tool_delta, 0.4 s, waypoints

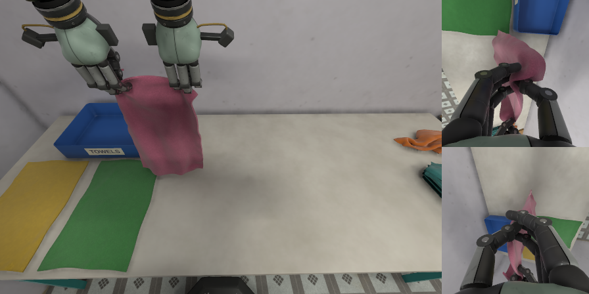R -74 213 395, -1 94 33, 2 33 -94, 0, tips 0 2 140, 23 -6 141, 0 12 148, -23 0 144. L -239 213 393, 0 94 34, -1 -34 94, 0, tips 0 4 142, 23 1 142, 0 -14 147, -23 -4 144. Base. Head 0 48. Camera 665, 0 74 67, 100 0 0

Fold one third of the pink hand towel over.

R503499501499500502500t500513492i500500500m500482492r500496498 L501500500501500501499t500483490i500503498m500518493r500507497 B490526504 E500502
